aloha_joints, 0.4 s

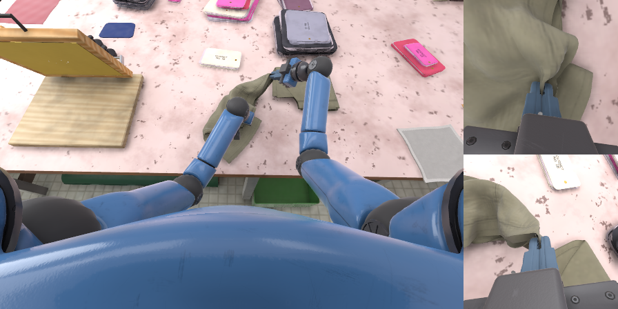R joints 8 30 81 34 -77 -84, 727 -182 159, 57 47 -67, 82 -33 47, 3. L joints -29 21 83 -3 -78 7, 586 -56 33, 39 -16 -90, -39 -92 0, 4. Torso joints 610. Base. Head 0 66. Camera 90 0 764, 41 0 -91, 0 -100 0
[-0.513, 0.359, 1.444, -0.051, -1.365, 0.114, 0.05, 0.137, 0.527, 1.408, 0.595, -1.339, -1.465, 0.04, 0.610, 0.000, 0.000, 0.000, 0.001, 1.152]

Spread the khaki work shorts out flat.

[-0.473, 0.357, 1.596, 0.018, -1.514, -0.044, 0.06, 0.142, 0.506, 1.496, 0.590, -1.398, -1.432, 0.02, 0.610, 0.000, 0.000, 0.000, 0.001, 1.152]
